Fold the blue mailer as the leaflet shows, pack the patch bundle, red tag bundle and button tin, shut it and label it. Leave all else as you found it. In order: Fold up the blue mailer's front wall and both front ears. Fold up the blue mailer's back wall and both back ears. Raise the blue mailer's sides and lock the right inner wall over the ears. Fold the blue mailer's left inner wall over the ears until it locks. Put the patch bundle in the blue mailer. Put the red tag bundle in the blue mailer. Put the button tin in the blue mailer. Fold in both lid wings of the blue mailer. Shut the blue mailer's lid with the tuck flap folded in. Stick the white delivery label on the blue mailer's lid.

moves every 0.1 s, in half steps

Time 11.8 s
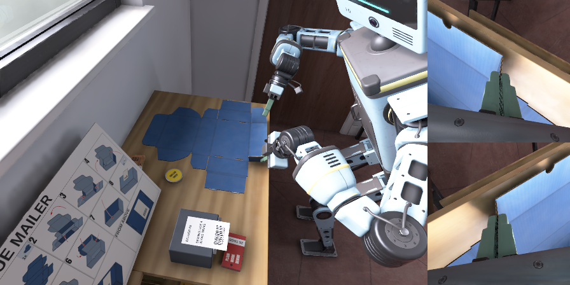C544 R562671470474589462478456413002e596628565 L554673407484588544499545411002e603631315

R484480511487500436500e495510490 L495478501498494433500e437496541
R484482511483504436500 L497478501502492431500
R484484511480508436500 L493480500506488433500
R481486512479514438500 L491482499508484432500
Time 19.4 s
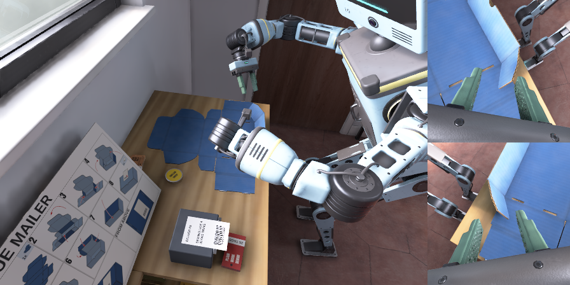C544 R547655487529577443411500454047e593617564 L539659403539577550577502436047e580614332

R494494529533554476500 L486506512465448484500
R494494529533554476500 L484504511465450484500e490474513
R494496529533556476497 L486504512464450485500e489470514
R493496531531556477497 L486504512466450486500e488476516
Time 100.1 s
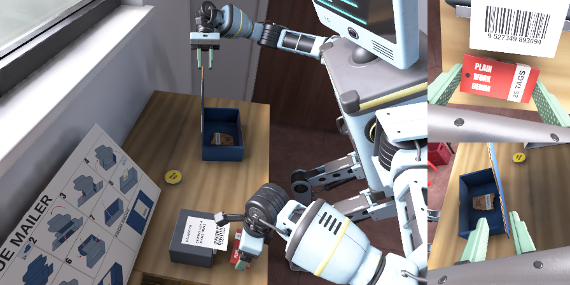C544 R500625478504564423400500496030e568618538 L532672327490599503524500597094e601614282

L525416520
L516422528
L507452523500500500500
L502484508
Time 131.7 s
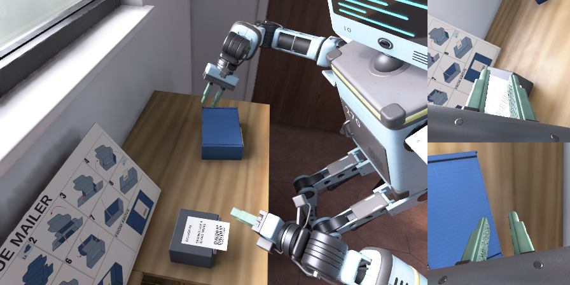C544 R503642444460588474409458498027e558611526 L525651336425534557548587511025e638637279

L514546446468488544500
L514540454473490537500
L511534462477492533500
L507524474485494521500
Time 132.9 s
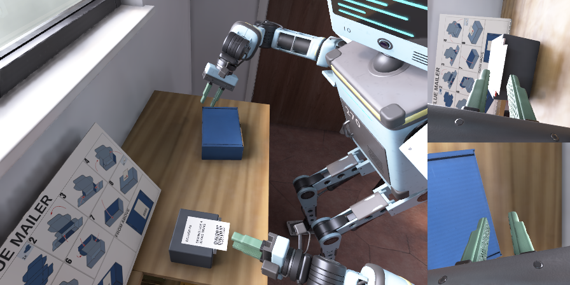C544 R503642444460588475409458498027e558611526 L523663328412519544517598492025e645641280

L468506513e469516509
L473508514e475534518
L484506507e487526513
hold
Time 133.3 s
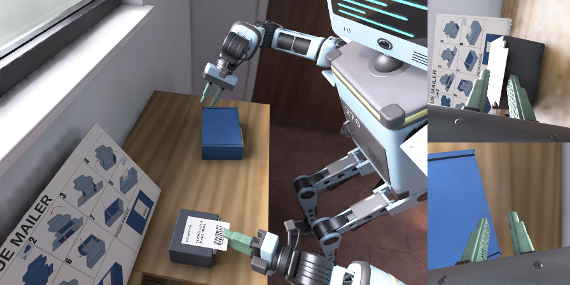C544 R503642444460588475409458498027e558611526 L518664330412519544517598492025e640646282

hold
L500500500500500500474
hold
hold
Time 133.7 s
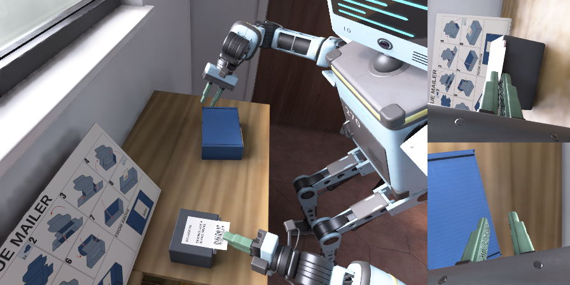C544 R503642444460588475409458498027e558611526 L518663330412519544517598492001e640646282

hold
hold
hold
L507490500496500500500
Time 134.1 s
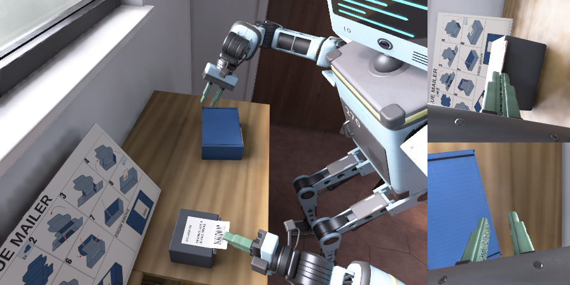C544 R503642444460588475409458498027e558611526 L518663330412518544517598493000e640646283

L515476498
L522456495
L524446496
L524442498
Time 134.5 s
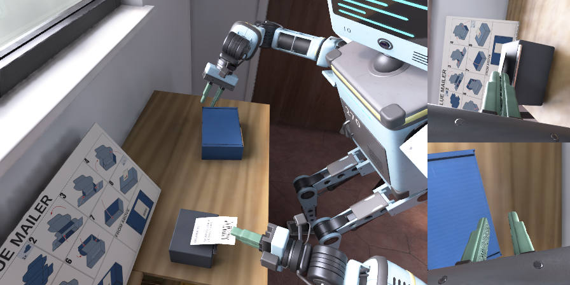C544 R503642444460588474409458498027e558611526 L523654329412519543517598492000e643641280

L522446499
L513466498
L505488499
hold
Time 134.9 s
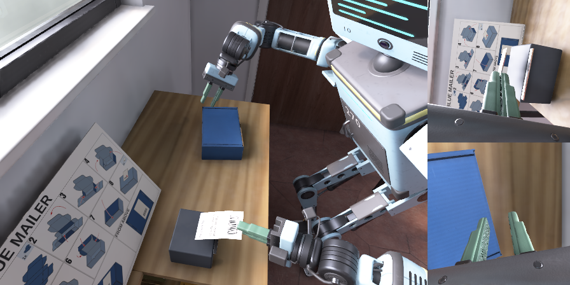C544 R503642444460588475409458498027e558611526 L525648329412519543517598491000e646637278

hold
L501500536e492552521
L501500568500498500500
L500502580500494500500
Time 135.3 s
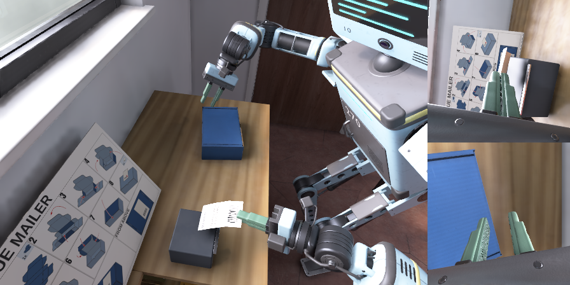C544 R503642444460588475409458498027e558611526 L526648336412520543518598491000e644647282

L502500593500494500500
L503500610500494500500
L504498620500494500500
R500500500 L504498624500494500500e441590609
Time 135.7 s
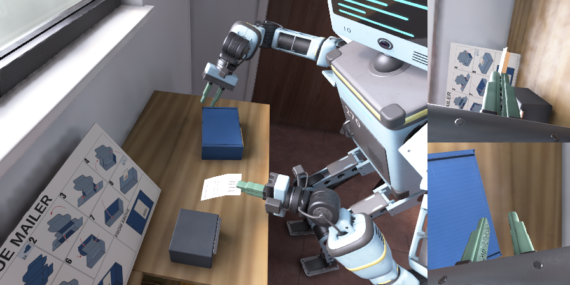C544 R503642444460588475409458498027e558611526 L526648363410520539518598492000e634669300

L503500621500494500500e443576617
L503500621500494500500e446562619
R500498500502498501500 L503500621500494500500e452548621
L503500621e460536623
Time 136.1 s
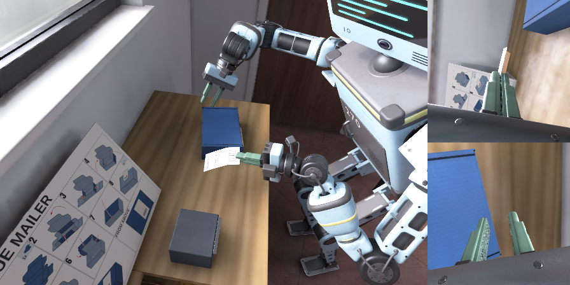C544 R503641444460588475409458497027e558611526 L527648389408520535518598493000e623683325

R500500500 L503500621498496499500
L503500621499494497500
L505500622501494498500
R503500499 L504500624500494500500
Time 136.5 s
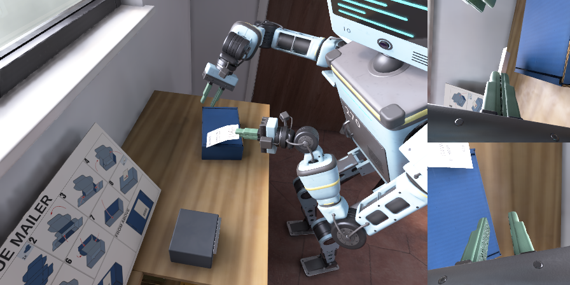C544 R503642444460588475409458497027e558611526 L528647416407521531520598494000e617687352

L503502621500494500500
L504502620500496500500
L505510611500496500500
R500504500498498499500 L504520596500496500500e487480555
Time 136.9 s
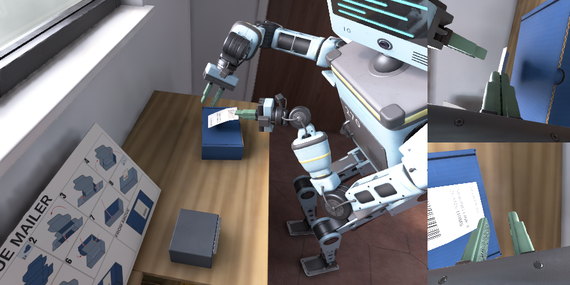C544 R503642444460588475409458497027e558611526 L529649441406521527520598494000e616685375

R500534500 L503538560e478488505
R500568500500500500500 L499552521e494502480
R501580498 L497556501e511510478
R501568498 L500544500
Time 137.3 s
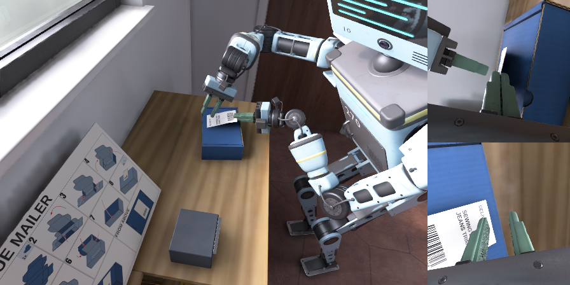C544 R503655444460588474409458497027e559616527 L529659446406521527520598494000e615685374

R502552501 L500526500
R502538501 L500508500
R500520500
L500500500498500499510
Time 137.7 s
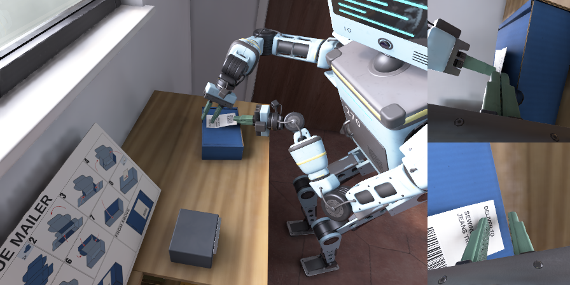C544 R503660444460588474410457497027e560619527 L529661446406520527520598495000e616685373

hold
L500500500500500500500
hold
hold
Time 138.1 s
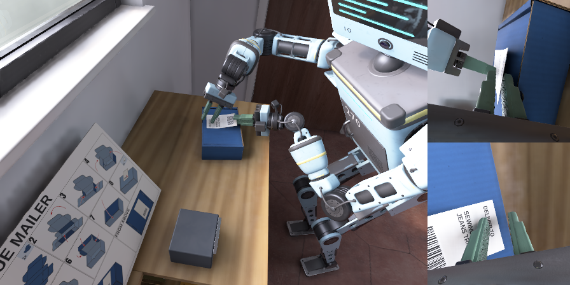C544 R503660444460588474409458497027e560619527 L529661446406521527520598494010e616685373

hold
hold
L520496494
R502506501 L539490482500500500505
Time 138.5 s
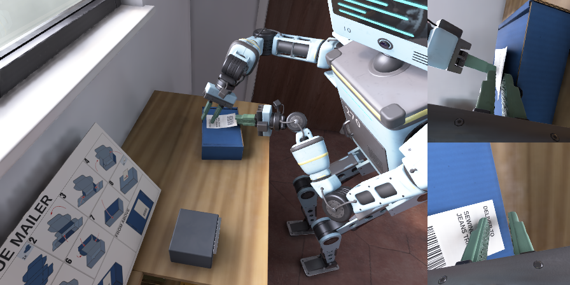C544 R503660444460588474409458497027e560619527 L532660446406521527520598494012e617686373

R513488501501500491500 L540480454
R527468502501500479500 L529472429500500500507
R539470501501500472500 L524466414
R551488501502500466500 L523464409500500500508
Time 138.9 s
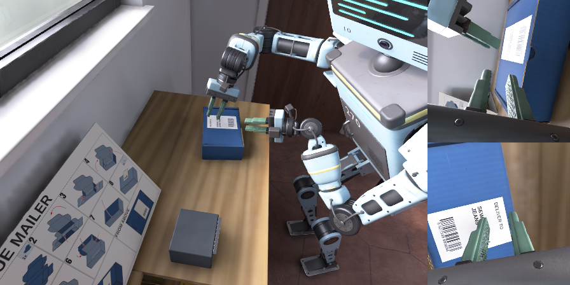C544 R510656445475593475404473497027e559617527 L539654430406521527520598494029e621689363

R557500502501500463500 L520464409
R556506501500500465500e498496496 L517468414
R547522500502500471500e498502496 L512480446
R534536502502500478500 L503492483
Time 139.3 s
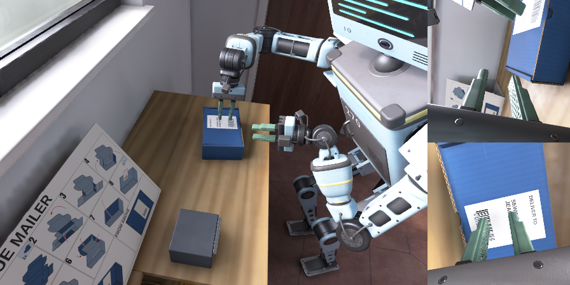C544 R521659445497597476400496496027e558616526 L542649415406521527520598494030e622689351

R520540503501500487500
R506530501
R501518498
hold
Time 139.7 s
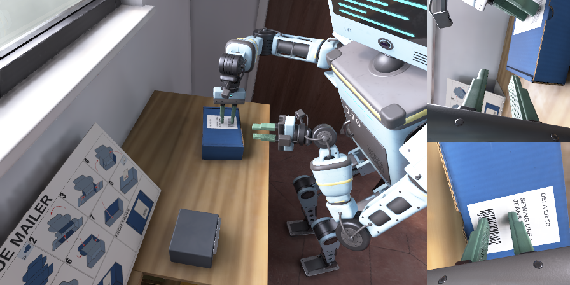C544 R522663445500597476400499497027e559619526 L542648416406521527520598494030e622689352

hold
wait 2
R500480504499498497504 L498502499500500500530
R499444513499498497523
R496408537
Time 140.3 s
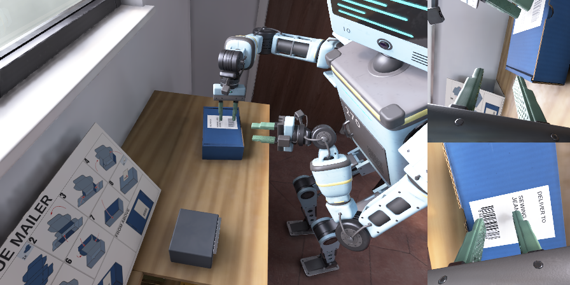C544 R522658446501597476400500496045e559617526 L542649415406521527520598494050e622689352

R497398562500500500524
R497394573
R496402568e523458531
R497438543e516468519 L500500500
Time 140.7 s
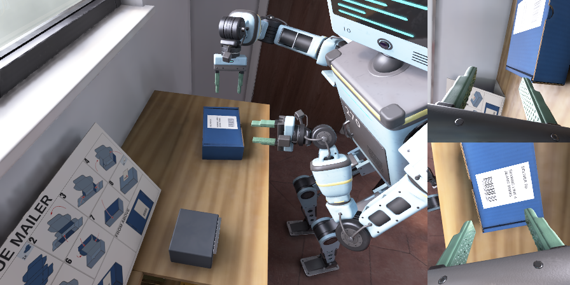C544 R522635461501597475400500496069e564608533 L542649416406521527520598494060e622689352

R501480514e506486506
R499500502
hold
hold
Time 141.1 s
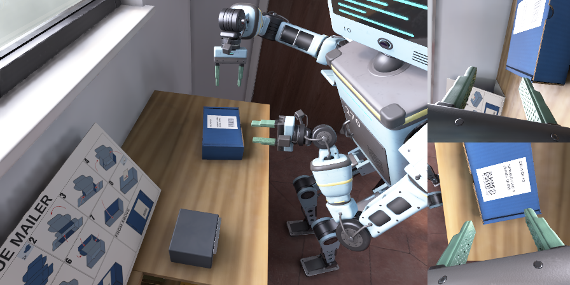C544 R522633463501597476400500496069e564606534 L542649415406521527520598494060e622689351

hold
L490474470500500500507
L480446441500500500515
L477436430
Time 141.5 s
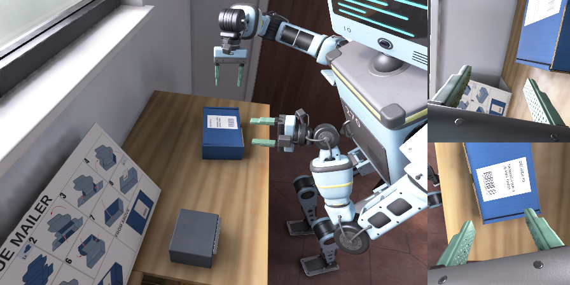C544 R522633463501597476400500496069e564606534 L540643409406521527520598494074e618687348

L480442436
L489462460
hold
L498500499
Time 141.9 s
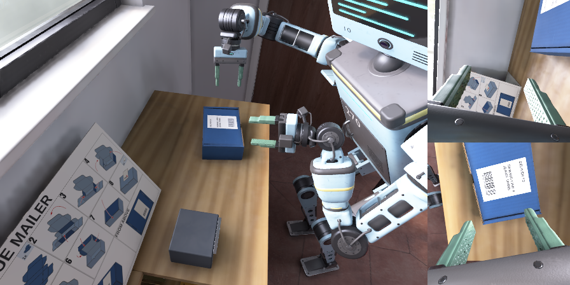C544 R522633463501597476400500496069e564606534 L537635400406521527520598494075e612683343

hold
hold
hold
hold
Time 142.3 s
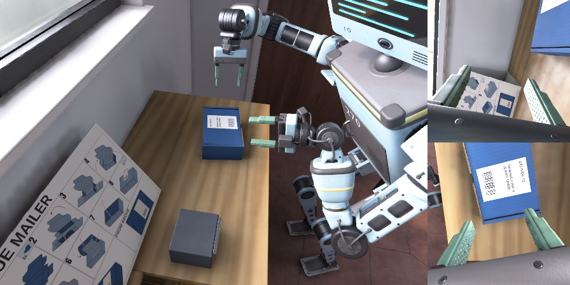C544 R522633463501597476400500496069e564606534 L537635400406521527520598494075e612683344

hold
hold
hold
hold
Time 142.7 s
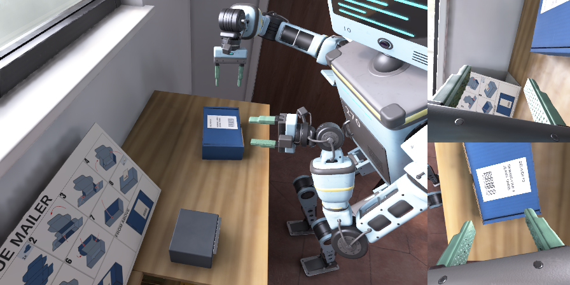C544 R522633463501597476400500496069e564606534 L537635400406521527520598494075e612683344

done
